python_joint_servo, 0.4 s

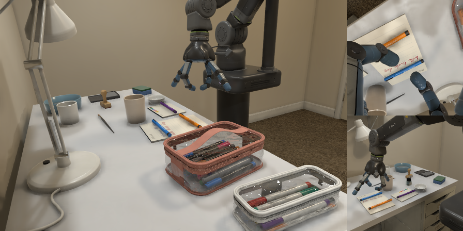R joints -93 45 -70 105 -126 -57 166, 415 340 129, 15 13 -98, 94 28 18, 28, tips 0 -22 133, 114 0 129, 0 22 133, -113 0 130. Camera 807 1006 329, -39 -86 -34, -90 43 -6
arm.servo_j([-1.632, 0.783, -1.228, 1.824, -2.197, -0.994, 2.903])
arm.gripper.move(0.028)
arm.move_thumb(0.000, -0.022, 0.133)
arm.move_index(0.114, 0.000, 0.129)
arm.move_middle(0.000, 0.022, 0.133)
arm.move_ring(-0.113, 0.000, 0.130)

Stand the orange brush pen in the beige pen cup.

arm.servo_j([-1.459, 0.982, -1.086, 1.634, -2.174, -1.107, 2.963])
arm.gripper.move(0.029)
arm.move_ring(-0.114, 0.000, 0.129)
